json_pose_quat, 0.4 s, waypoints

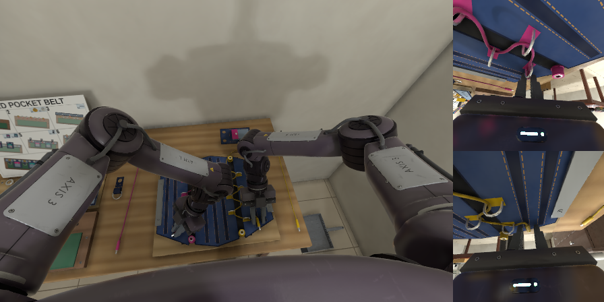R 319 -143 872, -61 0 -79, 1 -100 0, 22. L 313 138 873, -28 55 -79, -89 -46 0, 8. Base. Camera 128 -9 1591, 56 -7 -82, -12 -99 0
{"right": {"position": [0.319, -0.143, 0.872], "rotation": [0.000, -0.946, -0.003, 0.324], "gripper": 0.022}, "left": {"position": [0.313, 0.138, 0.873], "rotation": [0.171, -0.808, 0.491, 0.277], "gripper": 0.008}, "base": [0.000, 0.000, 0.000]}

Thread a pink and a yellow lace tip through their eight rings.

{"right": {"position": [0.319, -0.143, 0.873]}, "left": {"position": [0.305, 0.151, 0.873], "gripper": 0.000}}
